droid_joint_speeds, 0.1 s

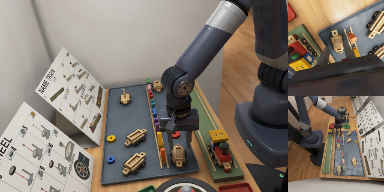R joints -18 30 103 0 47 116, 422 119 77, 0 -1 -100, 99 -12 0, 42. Torso joints 448. Base. Camera 518 661 601, -1 -85 -52, -99 7 -10

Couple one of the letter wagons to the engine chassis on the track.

[0.00, 0.07, 0.00, 0.00, -0.07, 0.00, 0.61, 0.000, 0.000, 0.000, 0.00]
